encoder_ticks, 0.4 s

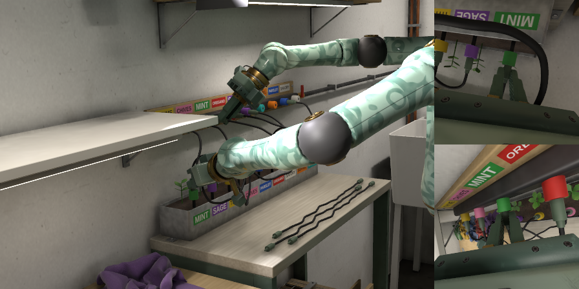R joints 95 -7 -93 47 -108 53 -129, 643 150 1135, 47 50 -73, 1 -83 -56, 12. L joints 54 58 -69 89 -148 18 33, 624 317 997, 84 -31 -45, 34 94 -2, 12. Torso joints 407. Base. Camera -201 1384 1362, 57 -80 -20, -82 -57 -4
3134,1963,989,2581,822,2650,583,12,2658,2713,1263,3063,362,2248,2428,12,407,0,0,2048

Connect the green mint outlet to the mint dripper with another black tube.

3139,1968,987,2593,822,2656,586,28,2659,2710,1262,3059,358,2250,2426,28,407,0,0,2047
